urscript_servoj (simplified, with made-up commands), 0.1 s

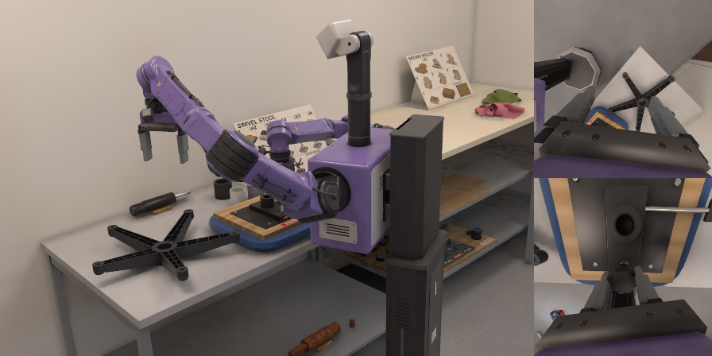R joints 81 55 104 127 48 122 36, 394 -165 846, 0 0 -100, -12 -99 0, 41. L joints 160 52 49 87 4 -144 4, 440 344 1134, 0 0 -100, 98 17 0, 94. Torso joints 613. Base. Camera -543 1492 1600, 48 -81 -34, -87 -49 -6
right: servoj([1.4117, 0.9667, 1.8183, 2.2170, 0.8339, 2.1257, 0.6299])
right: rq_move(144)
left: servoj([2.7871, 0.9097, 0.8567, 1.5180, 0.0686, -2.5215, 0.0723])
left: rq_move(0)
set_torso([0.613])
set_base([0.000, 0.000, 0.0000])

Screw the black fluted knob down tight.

right: servoj([1.3240, 0.9511, 1.9087, 2.2144, 0.7664, 2.1987, 1.2120])
right: rq_move(170)
left: servoj([2.7887, 0.9109, 0.8561, 1.5189, 0.0693, -2.5223, 0.0729])
set_base([0.000, 0.000, -0.0001])
